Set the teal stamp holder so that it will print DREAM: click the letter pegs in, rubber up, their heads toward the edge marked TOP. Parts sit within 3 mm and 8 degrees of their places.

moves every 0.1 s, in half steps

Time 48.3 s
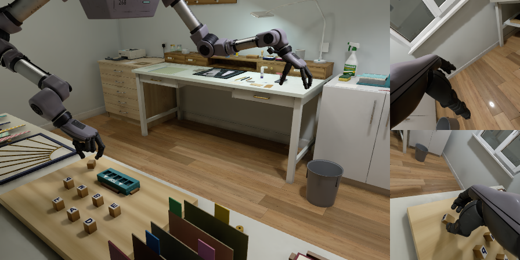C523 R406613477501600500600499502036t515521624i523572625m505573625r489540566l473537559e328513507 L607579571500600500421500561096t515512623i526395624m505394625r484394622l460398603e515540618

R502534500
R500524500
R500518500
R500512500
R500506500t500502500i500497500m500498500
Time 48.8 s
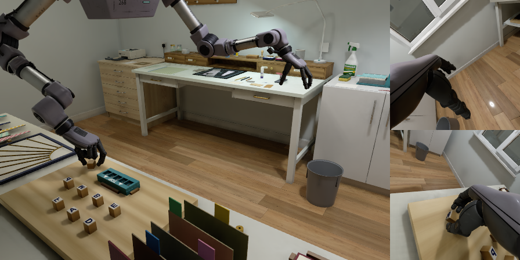C523 R406619477500600500600500502036t515521624i523572625m505572625r489540566l473537559e331519512 L607579571500600500421500561096t515512623i526395624m505394625r484394622l460398603e515540618

Rt500505500i500495500m500495500
Ri500495500
Rt500504500i500495500m500495500
Rt500503500i500495500m500495500
Rt500503500i500495500m500495500
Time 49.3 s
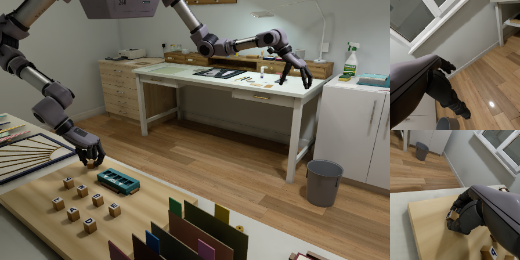C523 R406619477500600500600500502023t515527624i522565625m505565625r489540566l473537559e331519512 L607579571500600500421500561096t515512623i526395624m505394625r484394622l460398603e515540618

Rt500503500i499495500m500495500
Rt500504500i499495500m500495500
Rt500501500i500499500m500499500
R498502500t500505499i500498499m500499499r500500499
Rt501510497i500496498m500497498r500500497l500500498
Rt501512497i500494498m500495498
Rm500495498r500500497l500500497
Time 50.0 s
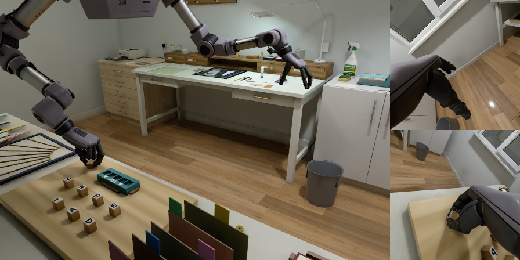C523 R406619477500600500600500502018t515529624i522562625m505562625r489540563l473537558e331519512 L607579571500600500421500561096t515512623i526395624m505394625r484394622l460398603e515540618

Ri499493498m500494498r500500497
Rl500500498
Rr500500497l500500498
hold
R500494500t501511497r500501497l500500498
R500478498
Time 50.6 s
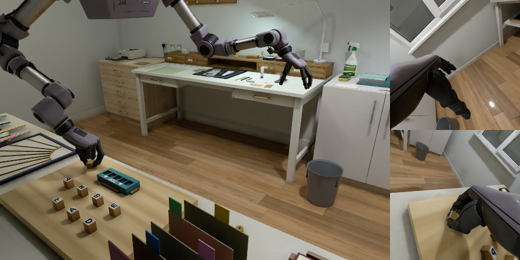C523 R406619477500600500600500502018t515529624i522562625m505562625r488541559l473537554e331519512 L607579571500600500421500561096t515512623i526395624m505394625r484394622l460398603e515540618

R502462498500492500500r500501498l500501498
R508456494500470500500
R516460488500450500500r500501498
R526476480500434502500l500501499
R532496476502426502500
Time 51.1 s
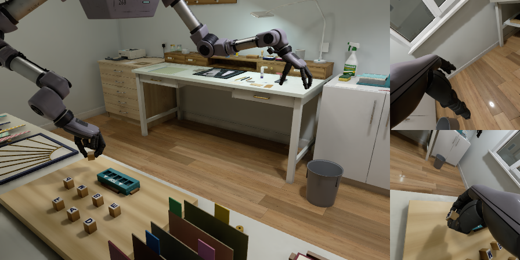C523 R409609474500600499594501535018t515529624i522562625m505562625r488542556l473538552e331512496 L607579571500600500421500561096t515512623i526395624m505394625r484394622l460398603e515540618

R530518478502424500500
R522532484502428498500
R514534494502438500500r500501500l500501499
R508530498500450500500
R504522500500466500500
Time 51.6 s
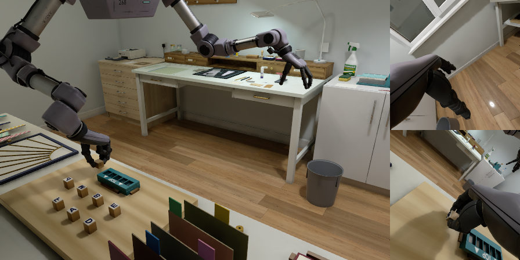C523 R414616471501600500557500582018t515529624i522562625m505562625r488543556l472540551e349532497 L607579571500600500421500561096t515512623i526395624m505394625r484394622l460398603e515540618

R502514500500478502500
R500510500500490502500
R500510500t501507498i500496499m500497499
Rt500502500i500499500m500499500
Rt500499500i500501500m500501500
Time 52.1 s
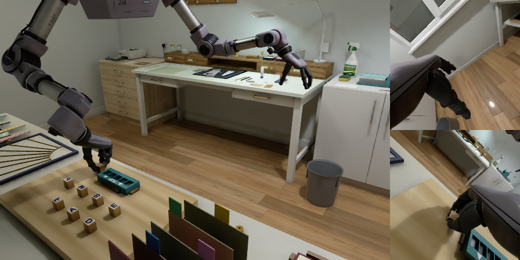C523 R414619471500600500548500588019t515528624i522562626m505562625r488543556l472540551e354536498 L607579571500600500421500561096t515512623i526395624m505394625r484394622l460398603e515540618

hold
Ri500501500m500501500
Rt500499500i500501500m500501500
Rt500496500i500504500m500504500
Rt500492500i501508500m500508500r500498504l500499503
Rt500494500i501508500m500508500r500497506l500499504
Rt500497500r500497507l500499504
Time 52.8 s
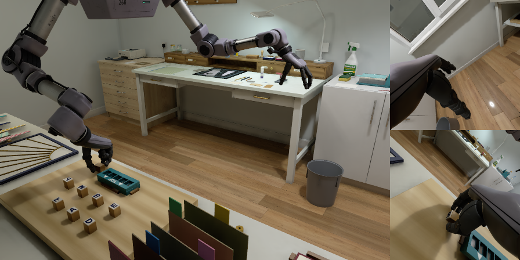C523 R414619471500600500548500588035t515521624i523571625m505571625r489541560l473539554e354536499 L607579571500600500421500561096t515512623i526395624m505394625r484394622l460398603e515540618

Rr500499506l500499505
Rr500500504l500499504
R500498500t500501500l500499504
R500490500r500500501
R498480500r500500501
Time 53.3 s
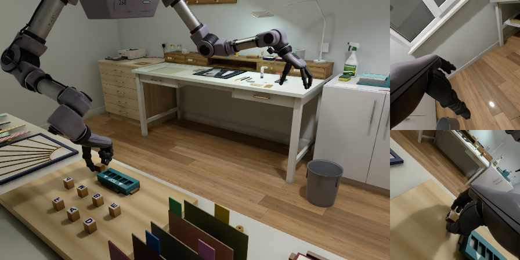C523 R414618471500600500548500588036t515521624i523572625m505572625r489540565l473537559e353535498 L607579571500600500421500561096t515512623i526395624m505394625r484394622l460398603e515540618

R500468498
R500458498
R500456500
R500462502
R500474502
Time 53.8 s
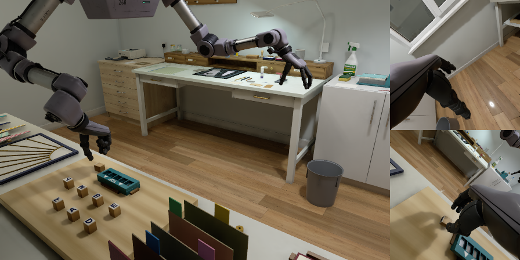C523 R414607471500600499548501588036t515521624i523572625m505572625r489540566l473537560e347528493 L607579571500600500421500561096t515512623i526395624m505394625r484394622l460398603e515540618

R500486498
R500494500
R500498500
hold
hold
hold
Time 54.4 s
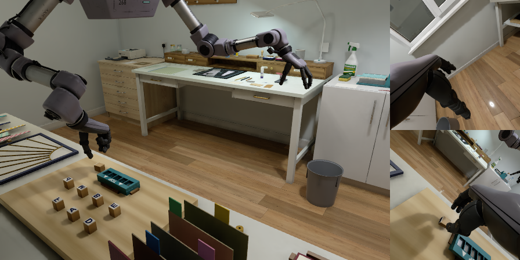C523 R414606471500600500548500588036t515521624i523572625m505572625r489540566l473537560e346526491 L607579571500600500421500561096t515512623i526395624m505394625r484394622l460398603e515540618

R494502504494500490500
R488506506488500478500
R480510510482500466500
R478512512478500458500
R474514516474500450500
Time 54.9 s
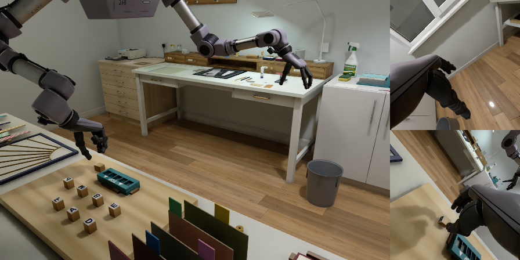C523 R411608473523596488548500588036t515522624i523572625m505572625r489540566l473537560e336513489 L607579571500600500421500561096t515512623i526395624m505394625r484394622l460398603e515540618

R474516514472502450500
R476514510474502456500
R484514506480502468500
R502520498488500482500
R516528492
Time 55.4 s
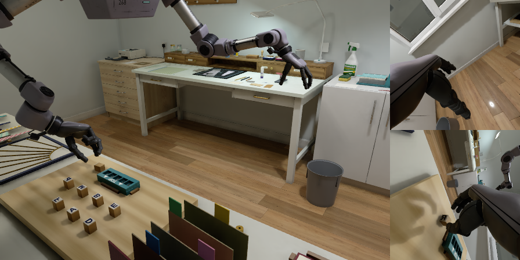C523 R408612474553579469550500587036t515522624i523572625m505572625r489540566l473537560e331507491 L607579571500600500421500561096t515512623i526395624m505394625r484394622l460398603e515540618

R522530488
R520528488
R516522492
R510516496
R506510496
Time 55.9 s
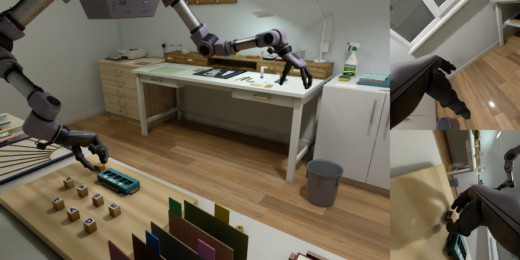C523 R413618471554579470549500587036t515522624i523572625m505572625r489540566l473537560e335518498 L607579571500600500421500561096t515512623i526395624m505394625r484394622l460398603e515540618

R504506496t500502500i500498500m500498500
Rt500505500i499495500m500495500
R500502500t500505500m500495500
Rt500505500i499494500m500495500
Rt500504500i499494500m500495500
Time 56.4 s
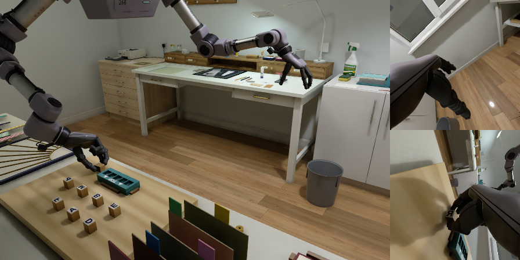C523 R414619471554579470549500587026t515527624i522568626m505567625r489540566l473537560e336520498 L607579571500600500421500561096t515512623i526395624m505394625r484394622l460398603e515540618

Rt500504500i499494500m500495500
Rt500504500i499494500m500495500
Rt500499500i499493500m500497500
Rt500502499i500497499m500499499
Rt501507498i500496498m500497498r500500499l500500499
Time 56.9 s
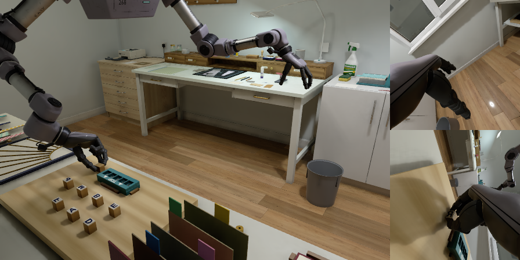C523 R414619471554579470549500587020t515527625i522562626m505562626r489540566l473537560e336520498 L607579571500600500421500561096t515512623i526395624m505394625r484394622l460398603e515540618

Rt501513497i500496498m500496498r500500497l500500497
hold
Rt501509498m500497499r500500497
Rt501509498m500496499r500500497l500500498
Rt501510497i500494498l500500498
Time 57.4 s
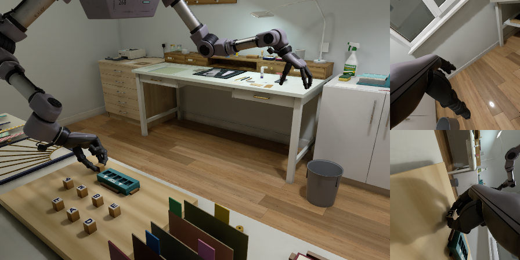C523 R413619471554579470549500587018t515529624i522562626m505562625r489540562l473537556e336520498 L607579571500600500421500561096t515512623i526395624m505394625r484394622l460398603e515540618

Rt501512497m500495498r500500497l500500498
Rr500501497l500500498
R500496500t501508498i500496499m500497499l500501498
R500480500r500501498l500501498
R500464498502502502500r500501498
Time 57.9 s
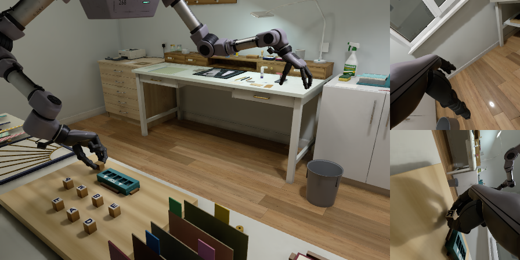C523 R413616471553579470549500587018t515530624i522563626m505563625r488542558l473538553e335518497 L607579571500600500421500561096t515512623i526395624m505394625r484394622l460398603e515540618

R502462498512518516500l500501499
R506468500522534532500
R510474500530544538500
R508478498538550538500t501509498i500495499m500496499r500501500l500501499
R506484494544552536500t501508498m500496498
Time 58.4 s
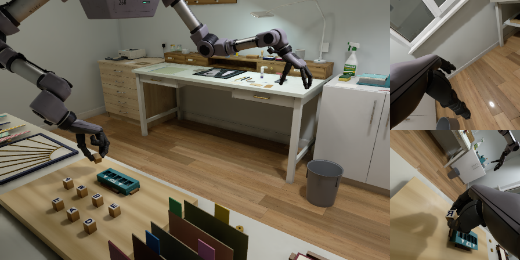C523 R413609471517597481577499564018t515530624i522563626m505563626r488543556l472540552e332513495 L607579571500600500421500561096t515512623i526395624m505394625r484394622l460398603e515540618

R502494492550554536500
R500506490554556530500
R500514490556556524500
R500520490558554520500
R500522490560554514500
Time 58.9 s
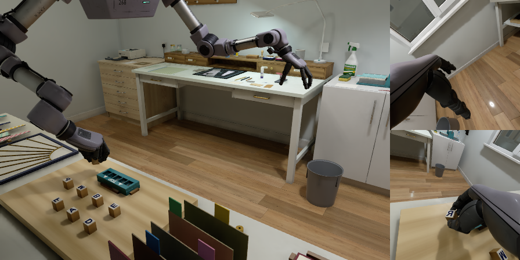C523 R413612470495595532598500517018t515530624i522563626m505562625r488543556l472540551e340520491 L607579571500600500421500561096t515512623i526395624m505394625r484394622l460398603e515540618

R498522492560552506500
R496524492562554500500
R496522494556550494500
R496518496542540492500
R496514496532528492500
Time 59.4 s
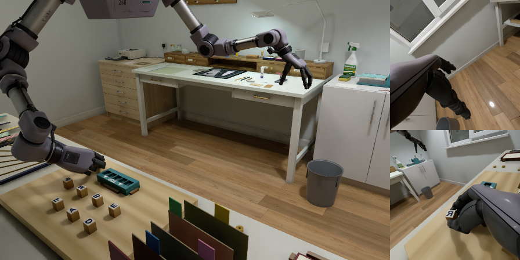C523 R413617470520568571596500473018t515529624i522563626m505562625r488543556l472540551e350529490 L607579571500600500421500561096t515512623i526395624m505394625r484394622l460398603e515540618

R496510498522520494500
R498510500510510496500
R498510500502504500500t501507498m500497499
R500508500t500503499i500498499m500499499
Rt500499500i500501500m500501500
